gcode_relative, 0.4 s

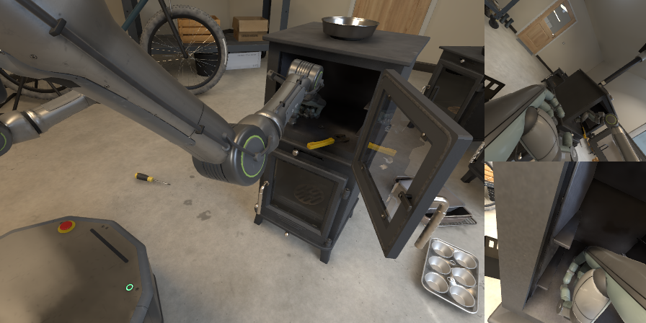R 812 -266 509, 9 21 -97, 100 -2 9, 1, tips 20 42 128, 23 68 130, 8 53 83, -12 49 74, -26 48 67. L 580 72 602, 0 -100 0, -100 0 1, 19, tips 20 -30 128, 20 -82 130, 7 -51 88, -12 -48 78, -26 -47 71. Camera 56 -580 921, 66 46 -59, 59 -81 3

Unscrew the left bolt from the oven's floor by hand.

T1 G91 G1 X0.1 Y0.6 Z0.2 A0.0 B0.0 C0.0 S0.0
T1 M100 (thumb) -3.2 3.0 0.8
T1 M100 (index) 2.2 -1.7 0.2
T2 G91 G1 X-0.1 Y0.5 Z0.1 A0.0 B0.0 C0.0 S19.6
